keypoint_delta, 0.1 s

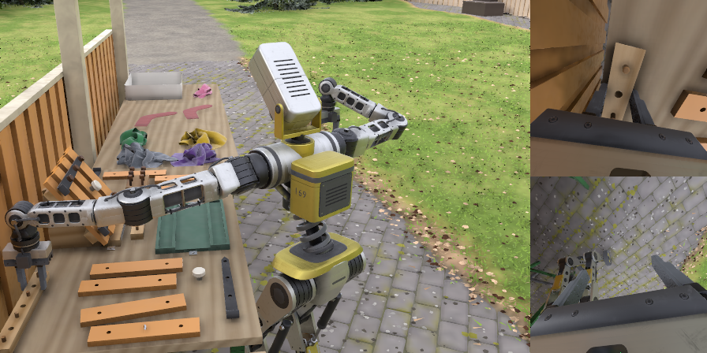R 241 616 1960, 0 100 0, 75 0 66, 110. L -619 793 1186, 0 100 -1, 99 0 11, 39. Base. Camera 818, 0 37 93, 100 -1 0

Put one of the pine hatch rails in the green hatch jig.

L506491498489500498509500501 B500500500
